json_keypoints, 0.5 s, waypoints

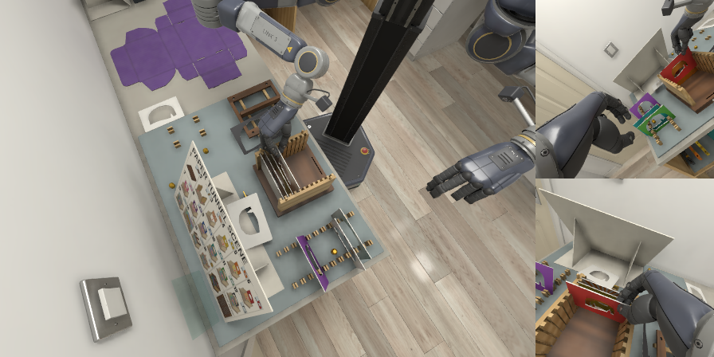R 482 -138 183, 25 26 -93, 79 -62 4, 0, tips 15 41 124, 24 52 125, 6 53 125, -10 43 56, -22 42 51. L 454 233 302, 32 -10 -94, -71 64 -31, 22, tips 15 -28 124, 24 -66 126, 7 -65 125, -10 -40 66, -21 -39 59. Base. Camera 760 -16 813, -29 -16 -94, -47 88 -1
{"right": {"points": [452.7, -169.5, 295.1, 474.4, -132.1, 182.7, 490.2, -144.4, 183.4], "thumb": [15.1, 41.0, 123.8], "index": [23.9, 52.2, 125.0], "middle": [5.9, 52.7, 124.6], "ring": [-10.3, 43.2, 56.1], "little": [-21.9, 41.6, 50.7]}, "left": {"points": [416.0, 245.3, 415.3, 438.9, 246.4, 295.7, 468.7, 219.7, 308.5], "thumb": [15.1, -28.5, 123.9], "index": [23.7, -65.7, 125.6], "middle": [6.8, -65.3, 125.1], "ring": [-9.6, -40.3, 65.6], "little": [-21.0, -39.5, 59.5]}, "base": [0.0, 0.0, 0.000]}

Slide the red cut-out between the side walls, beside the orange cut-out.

{"right": {"points": [452.6, -169.4, 274.8, 474.4, -132.0, 162.4, 490.2, -144.3, 163.1], "thumb": [18.1, 63.9, 112.7], "index": [20.4, 39.2, 119.1], "middle": [5.2, 41.9, 118.8], "ring": [-10.7, 42.6, 55.8], "little": [-21.4, 41.2, 51.0]}, "left": {"points": [415.9, 245.5, 415.2, 438.9, 246.4, 295.6, 468.5, 219.9, 308.4], "thumb": [15.0, -28.3, 124.0], "index": [23.6, -65.7, 125.6], "middle": [6.8, -65.2, 125.0], "ring": [-9.7, -40.1, 65.2], "little": [-20.8, -39.5, 59.6]}, "base": [0.1, 0.0, 0.000]}
